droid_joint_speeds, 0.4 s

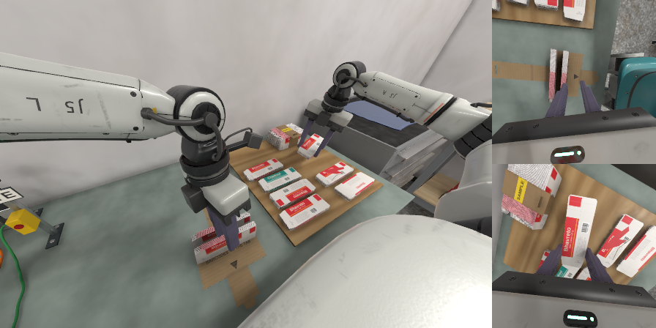R joints 114 90 -103 92 -87 90 79, 412 -545 965, 17 5 -98, -96 -24 -18, 57. L joints 124 -9 -107 90 -46 70 0, 298 -118 978, -14 -2 -99, -99 -10 14, 32. Torso joints 335. Base. Camera 138 -51 1315, 62 -46 -64, -59 -81 0

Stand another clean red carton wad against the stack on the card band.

[-0.03, 0.17, 0.06, 0.30, 0.19, -0.24, -0.45, 0.58, -0.02, 0.11, 0.03, 0.02, 0.27, -0.09, 0.48, 0.75, 0.000, 0.000, 0.000, 0.000]
